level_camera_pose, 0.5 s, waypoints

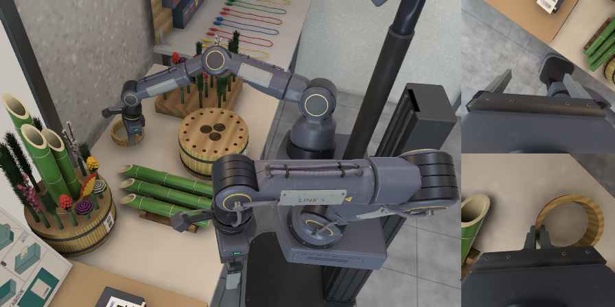R -335 1102 1044, -15 99 -7, -40 0 92, 7. L 15 709 377, -3 100 -1, -18 0 98, 110. Base. Camera 1142, 2 74 67, 100 -3 0
R416776511485599493460500592007 L504677344497600499482500598110 B500500500

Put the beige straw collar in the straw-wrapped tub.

R422759510485599494460500592005
